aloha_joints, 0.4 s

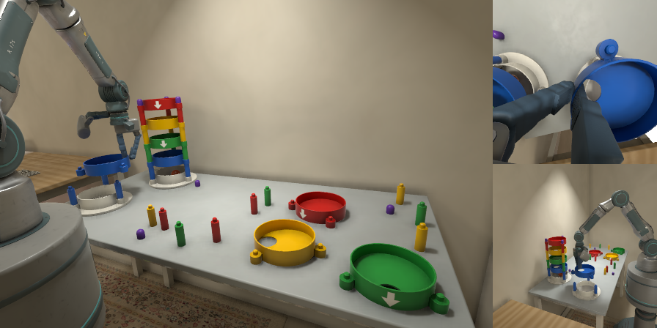R joints -21 29 109 -1 41 -34, 513 177 155, 1 -1 -100, -82 57 -1, 4. Torso joints 94. Base. Camera -180 -664 397, 86 43 -28, 43 -90 -6
[-0.358, 0.508, 1.908, -0.020, 0.720, -0.597, 0.04, 0.094, 0.000, 0.000, 0.000]

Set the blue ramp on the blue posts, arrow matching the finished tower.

[-0.463, 0.540, 1.909, 0.003, 0.683, -0.728, 0.00, 0.094, 0.000, 0.000, 0.000]
